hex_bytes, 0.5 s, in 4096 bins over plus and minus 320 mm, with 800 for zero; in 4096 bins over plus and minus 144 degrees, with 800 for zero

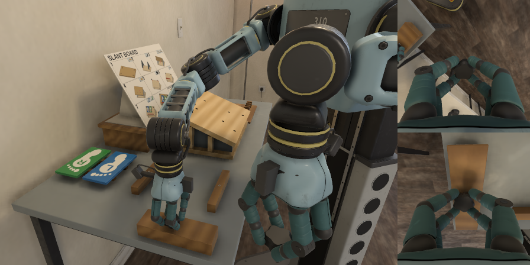R -63 439 466, 0 100 0, 32 0 95, 14, tips 19 -15 129, 19 16 130, -19 14 129, -19 -15 130. L 103 262 245, 0 100 0, 56 0 -83, 13, tips 19 14 129, 19 -15 130, -19 -14 130, -19 15 130. Base. Camera 499, 0 42 91, 100 0 0

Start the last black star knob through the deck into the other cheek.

8038006AF7FF800773FFF8007FA801800800800800807805800800800800800800800800800FFF800800800800800800800800800800800800800800800
